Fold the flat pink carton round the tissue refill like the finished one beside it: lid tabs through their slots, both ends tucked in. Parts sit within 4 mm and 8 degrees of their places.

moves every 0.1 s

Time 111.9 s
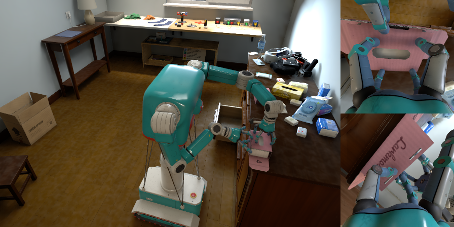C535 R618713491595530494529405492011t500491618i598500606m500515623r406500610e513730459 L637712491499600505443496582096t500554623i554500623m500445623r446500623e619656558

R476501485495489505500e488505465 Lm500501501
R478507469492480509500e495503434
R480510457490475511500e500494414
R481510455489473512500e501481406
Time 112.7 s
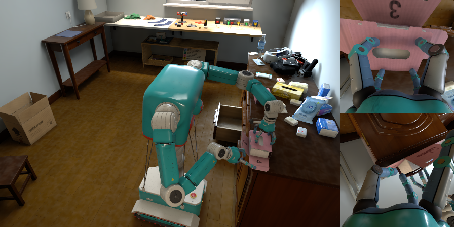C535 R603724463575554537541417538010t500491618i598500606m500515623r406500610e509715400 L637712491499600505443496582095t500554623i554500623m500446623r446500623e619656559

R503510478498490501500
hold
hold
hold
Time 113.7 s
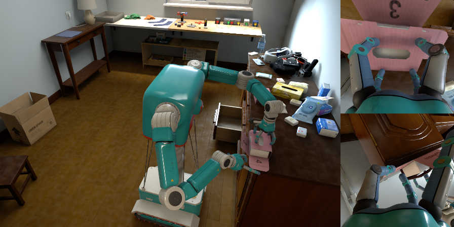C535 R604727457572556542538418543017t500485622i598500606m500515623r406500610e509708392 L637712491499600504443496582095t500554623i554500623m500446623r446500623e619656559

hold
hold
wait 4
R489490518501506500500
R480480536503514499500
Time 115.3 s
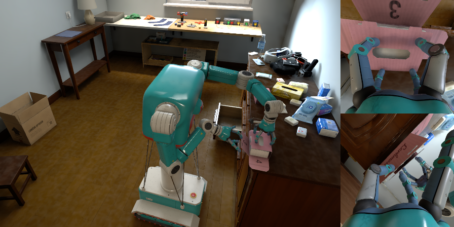C535 R605716494592540495539408491018t500483623i598500606m500515623r406500610e507731459 L637712491499600504443496582096t500554623i554500623m500445623r446500623e619656559

R520506496500502497500 L499501500502500504500
R519497495500500496500 L499501500502500504500
R518491495500500494500 L498501501502501505500
R516490495499500493500 L498501501502501504500
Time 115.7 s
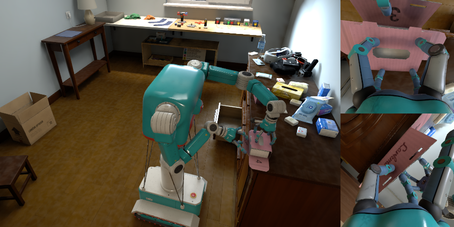C535 R614716493594534493533406490019t500483623i598500606m500515623r406500610e512731458 L637712491494600506443491582095t500554623i554500623m500446623r446500623e619656557

R510493497499500495500t500500501 L499501501
R503497499t500501501
hold
L499502501501500501500
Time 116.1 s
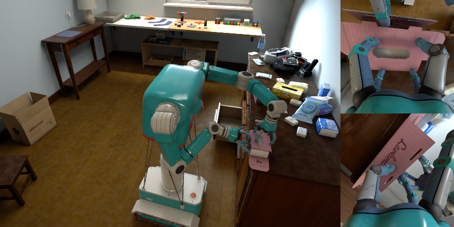C535 R616714492595530493529405491018t500484624i598500606m500515623r406500610e513730458 L637711491492599506444490582095t500554623i554500623m500446623r446500623e618656556

Lm500501500
R502498500t500501499
R504497499
R505497499500500499500t500500498
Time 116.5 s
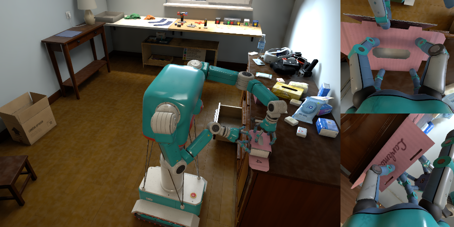C535 R617714492595530493529405491018t500484623i598500606m500515623r406500610e514730458 L637711491492599506444490582095t500554623i554500623m500446623r446500623e618656556

R505498499500501499500t500499498
R504498499
Rt500499500 L499502501501500499500
Rt500500502
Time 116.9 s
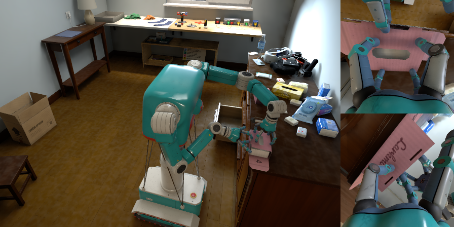C535 R619714491595529492529405491019t500482622i598500606m500515623r406500610e515730458 L637712491493600507443491582096t500554623i554500623m500445623r446500623e619656557

Rt500501503 L498502501500500499500m500502501
Rt500503503 L498503500500500499500
R501499500t500505501 L499503501500500498500
Lm500504501
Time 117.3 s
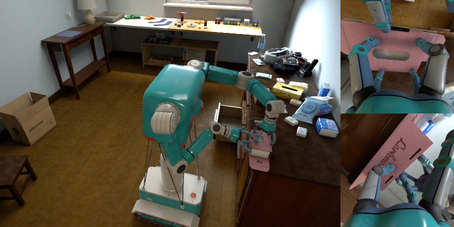C535 R619714491595530492529405491018t500484625i598500606m500515623r406500610e515730458 L637712491496600505443494582098t500554623i554500623m500443623r446500623e619656558

R502498499t500504497 L498503501500501499500
Rt500503495 Li501500500m500505501
Rt500499495 L498502501501500499500m500506501
Rt500497495
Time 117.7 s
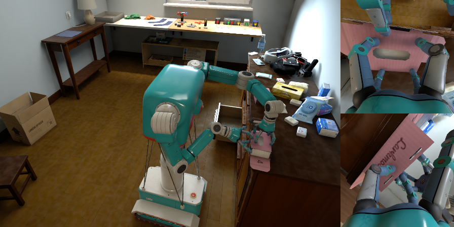C535 R619714491595529492529405491017t500485621i598500606m500515623r406500610e516730458 L637712491498600505443495582096t500554623i554500623m500445623r446500623e619657558

R501499500t500496498
R502499500t500497501 L500501502501500502500m500505501
Rt500499505
R501498500t500504505 L500501501
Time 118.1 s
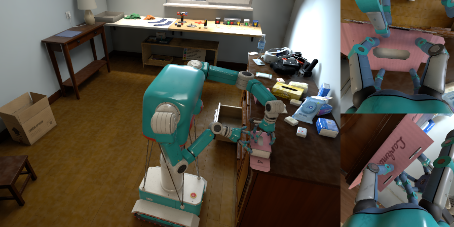C535 R620714491595529492529405491020t500482623i598500606m500515623r406500610e516730458 L637712491497600505443494582095t500554623i554500623m500446623r446500623e619657558

Rt500509503 Lm500504500
Rt500508502
Rt500506500
Rt500501498
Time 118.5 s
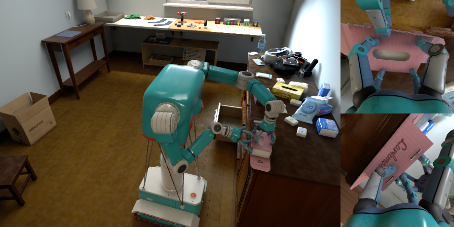C535 R620714491595530492529405491015t500487626i598500606m500516624r406500610e516730458 L637712491497600505443494582096t500554623i554500623m500445623r446500623e619657558

Rt500494497m500499499
Rt500489498m500498498
R498498500t500489497m500499499
R496498501t500495498
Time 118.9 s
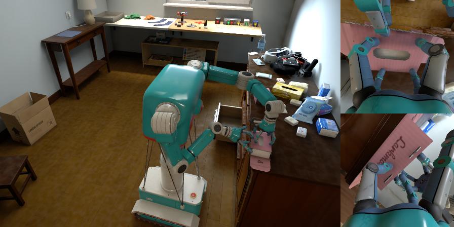C535 R619713491595529492529405491024t500477622i598500606m500514622r406500610e516730458 L637712491497600505443494582094t500554623i554500623m500447623r446500623e619657558

R495498502t500503500m500501501
R495498502t500506501
Rt500506501
Lm500502501
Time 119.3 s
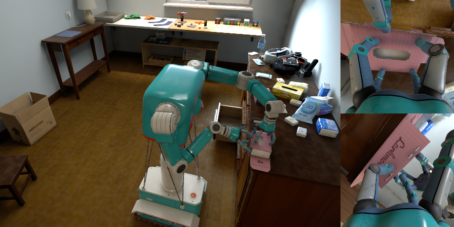C535 R618713492595529492528405491020t500482623i598500606m500515623r406500610e515730458 L637712491497600505443494582094t500554623i554500623m500447623r446500623e619657558

hold
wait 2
R499499500
R494498502 L500500501t500491500i491500500m500509500r508500500
R485495506500501501500e493501502 L500497501t500487500i488500500m500512500r512500500
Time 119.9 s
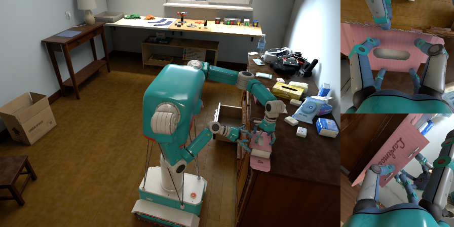C535 R616713492595530492529405491019t500483623i598500606m500515623r406500610e514730459 L637712491497600505443494582087t500550623i550500623m500450623r450500623e619657558

R477496509500502504500e490501508 L499494501i488500500r512500500
R472500512501503508500e493500509 L498492500t500494500i488500500m500512500r512500500
R476502510501504508500e499499505 L497494500500501501500t500497500i489500500m500510500r511500500
R489500505 L496497500500502502500t500496500i495500500m500505500r505500500
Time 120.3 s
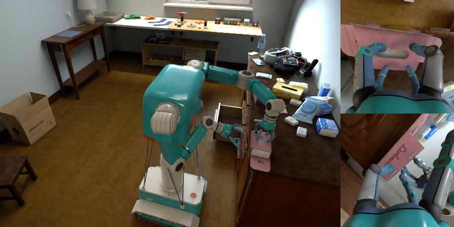C535 R606713496592538488537408488019t500483623i598500606m500515623r406500610e512730461 L636710491496600506444493583064t500541623i537500623m500463623r463500623e619656558

L496499499500503503500t500496500i496500500m500504500r504500500
L495499499499503503500t500495500
R499499500 L494500499499504503500t500496500
L493500499499504503500t500498500i496500499m500505499r505500499
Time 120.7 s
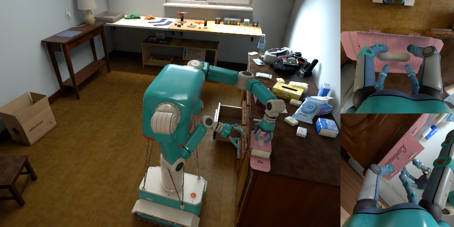C535 R606713496591539488537408488019t500483623i598500606m500515623r406500610e512730461 L634710491491599505449491585056t500536623i534500623m500466623r466500623e619656558

L493500499500503503500t500491498i485500496m500515496r515500496
L494500499500503503500t500498500i496500499m500504499r504500499
L494500499499504503500i504500501m500496501r496500501
L494499499499504503500m500492502
